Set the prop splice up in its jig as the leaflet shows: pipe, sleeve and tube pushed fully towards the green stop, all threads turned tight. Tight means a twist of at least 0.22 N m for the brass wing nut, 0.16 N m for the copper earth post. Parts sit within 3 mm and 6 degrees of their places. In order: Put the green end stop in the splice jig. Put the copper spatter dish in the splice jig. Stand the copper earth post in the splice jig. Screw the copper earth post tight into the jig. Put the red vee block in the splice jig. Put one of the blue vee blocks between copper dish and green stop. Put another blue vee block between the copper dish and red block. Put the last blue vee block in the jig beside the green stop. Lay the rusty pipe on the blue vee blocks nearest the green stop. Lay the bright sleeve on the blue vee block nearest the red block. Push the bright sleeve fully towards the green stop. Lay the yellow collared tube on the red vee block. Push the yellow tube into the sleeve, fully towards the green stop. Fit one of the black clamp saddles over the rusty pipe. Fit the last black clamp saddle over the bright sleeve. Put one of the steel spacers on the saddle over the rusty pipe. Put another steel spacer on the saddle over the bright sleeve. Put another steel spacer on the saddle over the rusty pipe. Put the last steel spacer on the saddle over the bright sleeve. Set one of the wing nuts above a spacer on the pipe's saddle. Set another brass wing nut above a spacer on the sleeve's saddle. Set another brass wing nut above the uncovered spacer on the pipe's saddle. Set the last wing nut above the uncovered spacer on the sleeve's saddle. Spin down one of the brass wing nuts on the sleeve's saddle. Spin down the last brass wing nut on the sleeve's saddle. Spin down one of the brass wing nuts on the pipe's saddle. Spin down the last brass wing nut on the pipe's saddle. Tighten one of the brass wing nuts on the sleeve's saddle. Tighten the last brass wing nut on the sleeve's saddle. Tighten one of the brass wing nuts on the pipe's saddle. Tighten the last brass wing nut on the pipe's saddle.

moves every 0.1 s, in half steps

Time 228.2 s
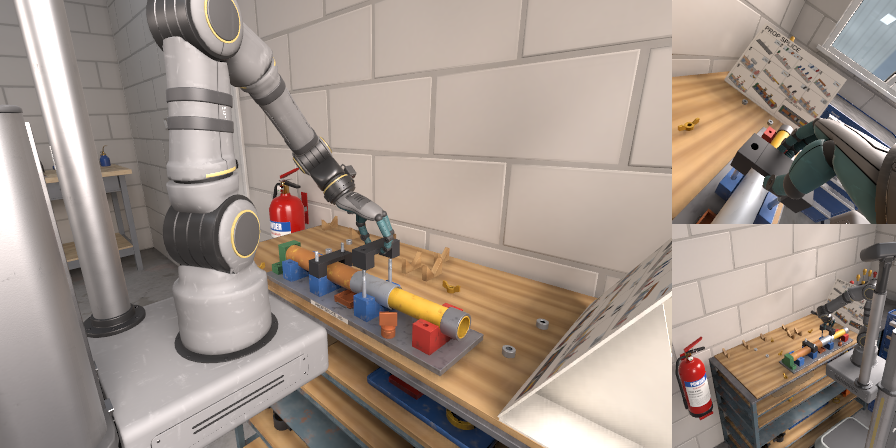C516 R520559416522597512568494426030t512517604i517559606m503560605e461469372

hold
R502498500
hold
R502500500500502500500
R504504502500504502500
R506506502500506502500
R506506502
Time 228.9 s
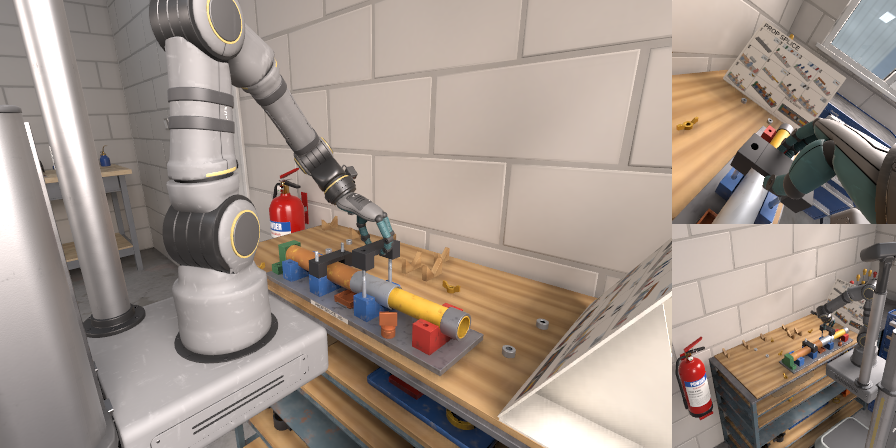C516 R520559417521597512566494425030t512517604i517559606m503560605e461469374

R504506502
R502508500
R502508500
R500510500
R500508500
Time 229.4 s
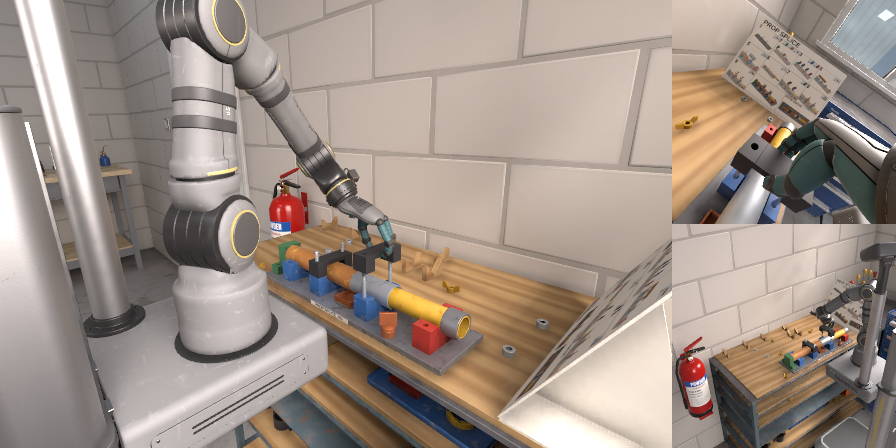C516 R521561417521597512565495425030t512517604i517559606m503560605e462469375

hold
hold
hold
R502498498
R502500498
R502506498
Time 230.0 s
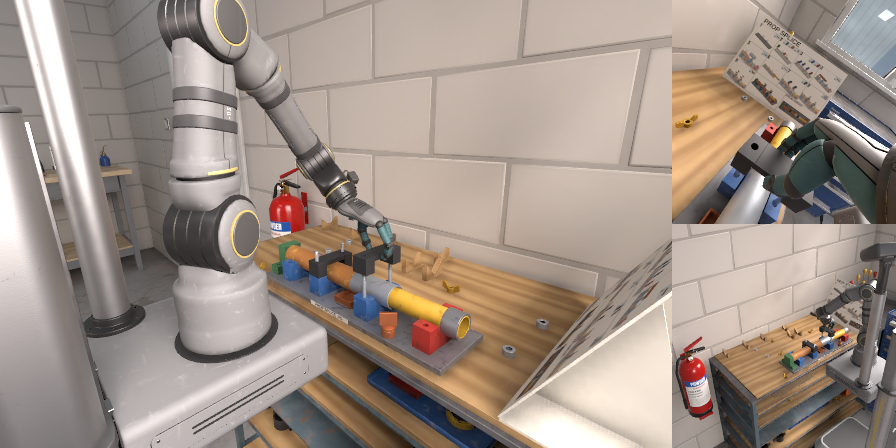C516 R520562417521597511565494425030t512517604i517559606m503560605e462469376

R502514498
R502520498
R502522500
R502518500
R502514500
